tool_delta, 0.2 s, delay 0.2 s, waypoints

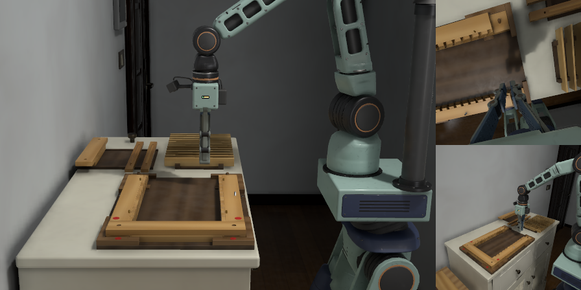R -29 403 1464, -1 100 0, -3 0 100, 13. Base. Camera 480, 0 25 97, 100 -1 0

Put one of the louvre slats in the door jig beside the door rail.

R504552501500502496500 B500500500
